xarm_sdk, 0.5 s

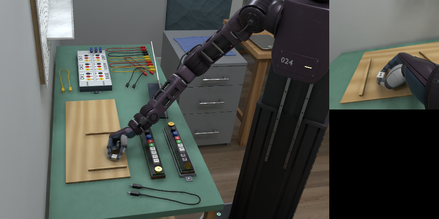R 371 -482 22, 69 28 -67, 38 -92 0, 7, tips 13 24 104, 13 50 105, 5 38 53, -9 35 47, -18 35 43. Base. Camera 1178 162 896, -73 -41 -54, -53 85 7
arm.set_servo_cartesian([370.7, -481.9, 22.4, 179.8, -48.2, 22.7])
arm.set_gripper_position(73)
arm.move_thumb(12.7, 24.5, 104.2)
arm.move_index(13.4, 50.1, 105.2)
arm.move_middle(5.3, 37.9, 52.5)
arm.move_ring(-8.8, 35.2, 47.4)
arm.move_little(-18.2, 34.8, 42.9)
base.move(0.0, 0.0, 0.0)

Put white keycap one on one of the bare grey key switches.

arm.set_servo_cartesian([370.4, -482.9, 18.4, 179.7, -48.2, 22.7])
arm.set_gripper_position(0)
arm.move_thumb(14.4, 36.2, 100.6)
arm.move_index(15.1, 38.9, 101.2)
arm.move_middle(5.3, 38.0, 52.4)
arm.move_ring(-9.0, 35.4, 47.2)
arm.move_little(-17.9, 34.8, 42.8)
